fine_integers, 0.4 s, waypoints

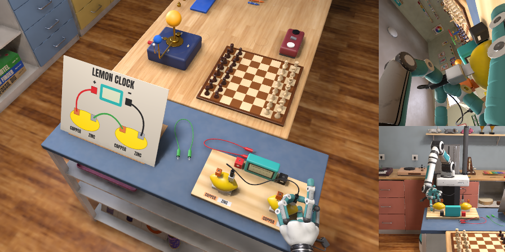R 747 -95 123, 93 36 2, -35 93 -9, 8, tips 0 -12 132, 96 -31 143, 4 11 131, -8 9 132, -90 -29 145. Base. Camera 237 17 1008, 55 26 -79, 42 -91 0
74657,-9526,12308,-3523,15127,2126,821,0,-1237,13157,9561,-3082,14267,368,1092,13129,-834,920,13220,-8963,-2868,14509,0,0,0

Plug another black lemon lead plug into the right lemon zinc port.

74490,-9451,10866,-3513,15226,2158,0,0,163,12057,9551,-3076,14274,-32,-8,12229,66,-80,12220,-8935,-2856,14522,13,3,0
